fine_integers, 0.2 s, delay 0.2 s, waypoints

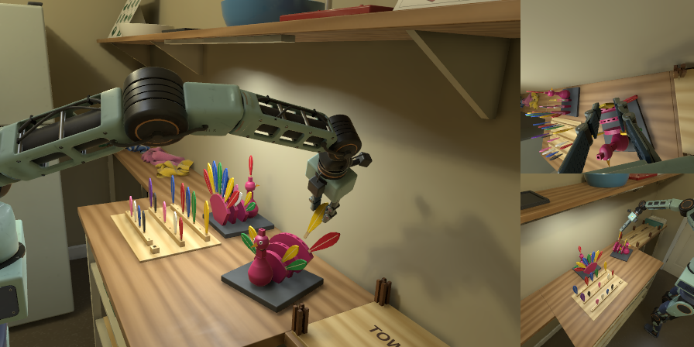R 742 -57 1077, 34 55 -76, 26 -83 -49, 30. Base. Camera 136 -812 1436, 47 84 -27, 87 -49 3
74212,-5682,107741,-25094,-2128,-5509,3038,0,0,0

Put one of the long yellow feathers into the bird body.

74427,-6019,107096,-25148,-2103,-5550,0,-5,-25,1
